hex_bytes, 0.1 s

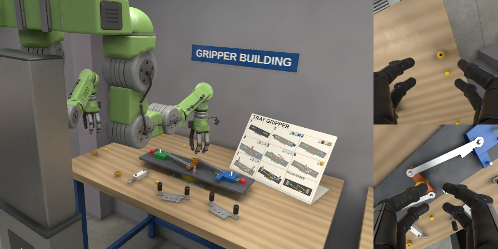R 73 527 1235, -1 100 -1, 35 0 -94, 22, tips 19 -19 146, 18 19 147, -18 19 146, -18 -19 146. L -459 524 1440, 0 100 0, -56 0 83, 66, tips 18 41 147, 18 -41 147, -18 -41 147, -18 41 147. Base. Camera 1534, 1 32 95, 100 -4 0

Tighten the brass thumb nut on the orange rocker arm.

7FE79C81080880064BD2280080080080080080080080080080080080080080080080080080078A800800800800800800800800800800800800800800800
